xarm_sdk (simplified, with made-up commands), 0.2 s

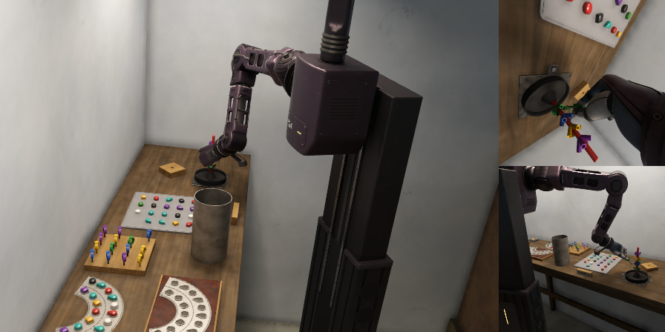R 183 -523 952, -28 -85 -44, 88 -4 -47, 0, tips 13 33 105, 15 43 106, 5 36 57, -8 35 51, -18 33 46. Base. Camera 683 1199 1740, -32 -86 -41, -95 31 10
arm.set_servo_cartesian([183.4, -523.1, 952.4, -133.1, 49.7, 126.4])
arm.set_gripper_position(0)
arm.move_thumb(13.0, 33.1, 105.0)
arm.move_index(14.7, 43.2, 105.6)
arm.move_middle(5.5, 36.3, 57.3)
arm.move_ring(-7.9, 34.8, 50.9)
arm.move_little(-17.8, 33.2, 46.5)
base.move(0.0, 0.0, 0.0)

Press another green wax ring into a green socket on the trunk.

arm.set_servo_cartesian([178.5, -526.2, 947.3, -133.2, 49.7, 126.4])
arm.move_thumb(14.2, 39.5, 103.2)
arm.move_index(14.9, 41.3, 104.5)
arm.move_middle(5.5, 36.3, 57.2)
arm.move_ring(-8.0, 34.9, 50.7)
arm.move_little(-17.6, 33.2, 46.5)
base.move(-0.2, -0.1, 0.0)
